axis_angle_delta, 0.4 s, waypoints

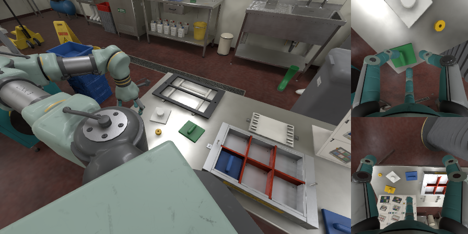R 350 -335 337, 0 0 -100, 0 100 0, 142, tips 0 -82 147, 71 41 147, -71 41 147. L 139 542 115, 3 -4 -100, 46 -88 5, 48, tips 0 32 146, 28 -16 146, -28 -16 147. Base. Head 58 50. Camera 63 67 591, 34 55 -76, 85 -53 0

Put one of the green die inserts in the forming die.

right position: 0.1 -0.1 0.0; rotation: 0.80 0.59 -0.07 0.1
left position: -4.7 3.3 -4.7; rotation: 0.18 0.10 -0.98 14.5; gripper: 5.2; thumb: 0.0 0.2 0.0; index: 0.1 -0.1 0.0; middle: -0.2 -0.1 -0.1
base: 0.0 0.0 0.0
head: -0.1 0.0
